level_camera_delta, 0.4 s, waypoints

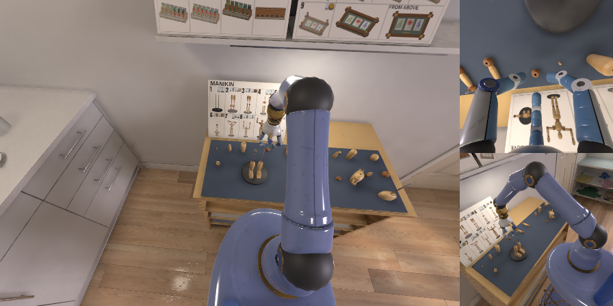R 194 704 550, 3 100 -1, -71 3 70, 40, tips 0 -28 147, 24 14 147, -24 14 147. Base. Camera 790, 0 82 57, 100 0 0

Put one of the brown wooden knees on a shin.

R506534509501498504501i500499500m500500500 B500500500
